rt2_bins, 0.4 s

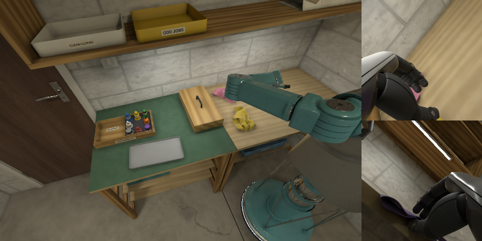R 259 -267 810, 91 0 -40, 40 0 91, 11, tips 15 34 124, 21 60 125, 4 60 125. L 509 50 932, 1 0 -100, -97 25 -1, 39, tips 15 -20 124, 21 -74 126, 4 -74 126. Base. Camera -122 687 1609, 65 -14 -75, -28 -96 -6

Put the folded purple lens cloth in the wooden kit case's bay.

0 127 128 127 128 128 128 255 128 133 127 128 124 128 128 124 128 128 128 128 128 128 128 150 128 128 128 128 128 128 128 128 128 128 128 128
